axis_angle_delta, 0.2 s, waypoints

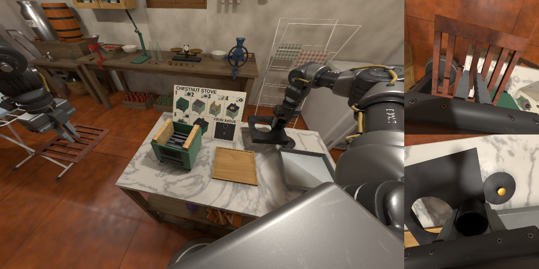R 480 -643 130, -1 -1 -100, -46 -89 1, 48. L 594 263 292, 0 0 -100, 82 -58 0, 12. Base. Head -23 46. Camera 127 -31 636, 64 -27 -72, -38 -92 0

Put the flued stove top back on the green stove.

right position: -2.7 -2.7 1.0; rotation: 0.05 -0.05 1.00 17.3; gripper: 3.8
left position: -0.1 0.0 0.2; rotation: -0.98 -0.19 -0.04 0.2; gripper: 0.0
base: 0.0 0.0 0.0
head: 0.1 0.0
